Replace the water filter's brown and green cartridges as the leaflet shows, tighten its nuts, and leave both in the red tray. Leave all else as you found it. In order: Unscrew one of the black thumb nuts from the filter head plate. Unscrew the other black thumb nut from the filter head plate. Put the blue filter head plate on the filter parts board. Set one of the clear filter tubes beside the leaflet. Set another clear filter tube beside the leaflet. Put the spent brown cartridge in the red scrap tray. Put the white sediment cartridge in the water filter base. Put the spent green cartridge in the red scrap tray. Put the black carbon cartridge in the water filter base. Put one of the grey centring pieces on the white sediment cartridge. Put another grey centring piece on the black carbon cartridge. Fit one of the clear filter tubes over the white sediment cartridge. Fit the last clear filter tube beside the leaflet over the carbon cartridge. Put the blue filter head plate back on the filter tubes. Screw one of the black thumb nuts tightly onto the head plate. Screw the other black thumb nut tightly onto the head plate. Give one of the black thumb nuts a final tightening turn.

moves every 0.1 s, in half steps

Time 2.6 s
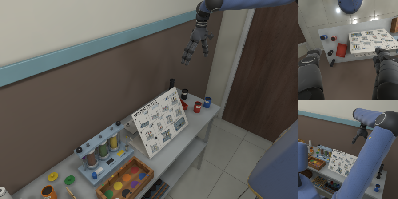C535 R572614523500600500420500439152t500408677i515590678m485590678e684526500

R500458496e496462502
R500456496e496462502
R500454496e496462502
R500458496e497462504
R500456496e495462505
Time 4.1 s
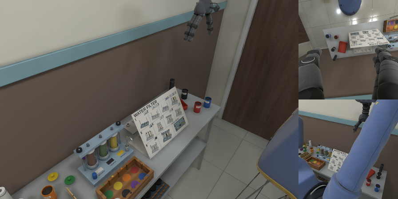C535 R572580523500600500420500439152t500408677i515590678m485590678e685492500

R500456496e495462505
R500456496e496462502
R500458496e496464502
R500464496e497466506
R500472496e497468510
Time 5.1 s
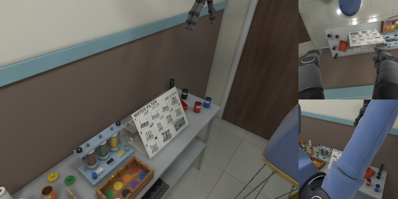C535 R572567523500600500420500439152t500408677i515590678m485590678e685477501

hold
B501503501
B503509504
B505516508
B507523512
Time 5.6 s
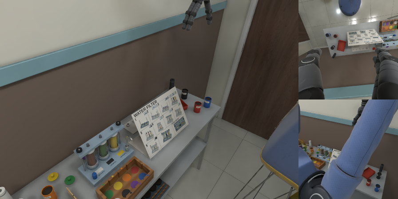C535 R566567519500600500421499438152t500408677i515590678m485590678e679477500

B509530516
B511537519
B513543522
R504496496 B515549525
B516554528
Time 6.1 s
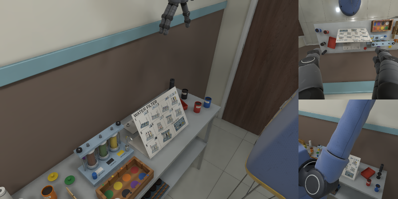C535 R532567500500600500427500432152t500408677i515590678m485590678e649477491

B517558530
B518562532
B519565533
B519567534
B519569535
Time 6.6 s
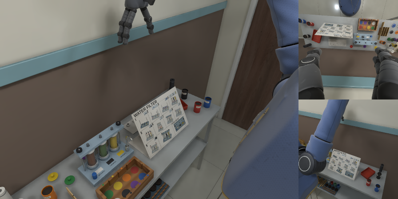C535 R485567466500600500436500423152t500408677i515590678m485590678e604477472

B520569536
B520569535
B519567534
B518565533
B518562532
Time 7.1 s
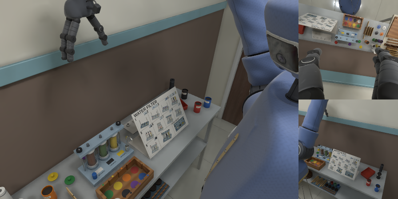C535 R441567425500600500446500416152t500408677i515590678m485590678e558477446

B517559530
B516554528
B515549525
B513544522
B511538519
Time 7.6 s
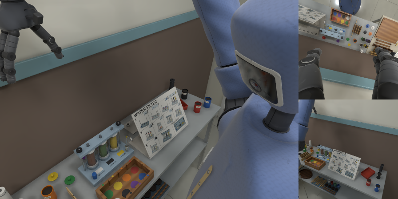C535 R412567390500600500455500411152t500408677i515590678m485590678e525477422

B509531516
B507523513
B505516509
B503509505
hold
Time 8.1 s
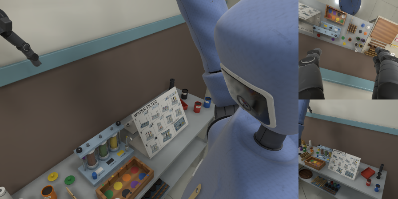C535 R402567377500600500458500409152t500408677i515590678m485590678e512477411

hold
hold
hold
hold
hold
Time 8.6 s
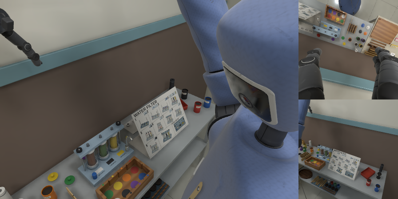C535 R402567378500600500458500409152t500408677i515590678m485590678e512477411

hold
hold
hold
R505520504500498500500t500507500i500493500m500493500
R508546512500496500500t500512500i500488500m500488500
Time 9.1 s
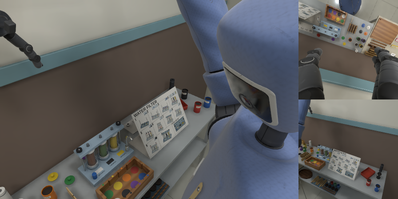C535 R403570379500600500459500409150t500413677i515585679m485585679e512478412

R510570519500494500500t500511500i500489500m500489500
R512582524500494500500t500509499i500490499m500490499e490532556
R515590527500494500500t500507500i500489500m500489500e491536559
R517590528499492502500t500506500i500489500m500489500e490538560
R517592528499492502500t500506500i500488500m500488500e487542557
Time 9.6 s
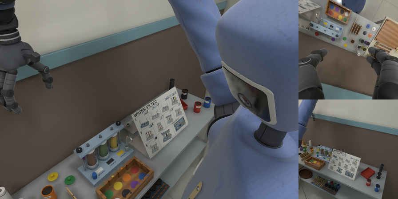C535 R406594387500600500465500406118t500427677i515567678m485567678e509486427

R515590527500492500500t500507500i500489500m500489500e487542553
R515592527500492500500t500507500i500489500m500489500e484544549
R515592527500492500500t500508500i500488500m500488500e486544548
R515592529499492502500t500509500i500488500m500488500e485544546
R515592527499494502500t500509500i500488500m500488500e480562559
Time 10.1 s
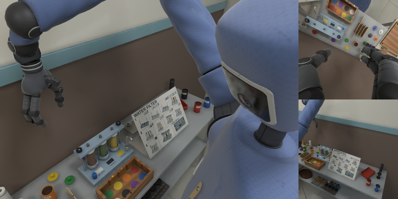C535 R409618395500600500471500404091t500437677i515551678m485551678e506497440

R517592528502494501500t500509500i500488500m500488500e476576568
R516592532502492501500t500509500i500488500m500488500e479570556
R515592529500492500500t500509500i500488500m500488500e481572557
R515592527499492502500t500511500i500488500m500488500e481584561
R515592527499492502500t500512500i500494500m500494500e485574550
